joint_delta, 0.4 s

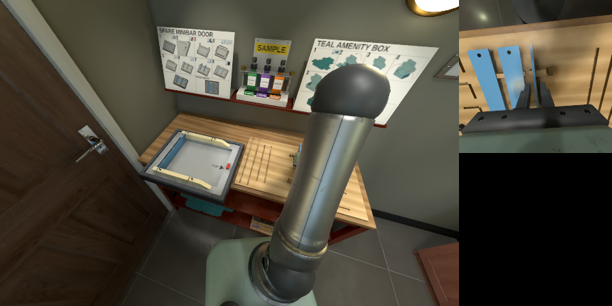R joints 13 25 -22 122 17 35 -25, 398 -221 70, 0 0 -100, 37 93 0, 19. Torso joints 469. Base. Camera 10 146 697, 65 -4 -75, -6 -100 0

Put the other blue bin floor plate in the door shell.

R508511508502506487494494 B500500500
